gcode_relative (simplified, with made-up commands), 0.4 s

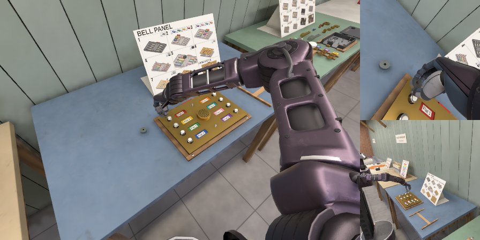R 582 -131 69, 0 0 -100, 95 32 0, 18, tips 12 22 104, 20 54 106, 5 52 105, -9 36 47, -18 35 42. Base. Camera 124 -31 562, 61 -24 -76, -36 -93 0

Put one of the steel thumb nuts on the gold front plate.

G91 G1 X17.7 Y-92.0 Z-0.1 A0.1 B-0.4 C-3.7 S3.3
